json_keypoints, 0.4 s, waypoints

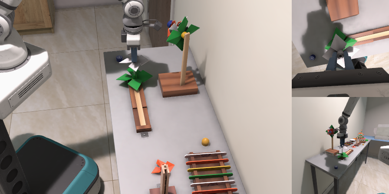R 332 -366 144, 0 0 -100, -87 -49 0, 18. Base. Camera -632 -935 1037, 63 34 -70, 48 -88 0
{"arm": {"points": [331.7, -365.6, 263.7, 349.0, -356.4, 143.7, 315.4, -375.1, 143.6]}, "base": [0.0, 0.0, 0.000]}

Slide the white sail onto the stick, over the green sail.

{"arm": {"points": [331.0, -364.9, 256.7, 346.6, -356.6, 136.8, 316.5, -373.5, 136.6]}, "base": [1.2, 0.0, -0.001]}
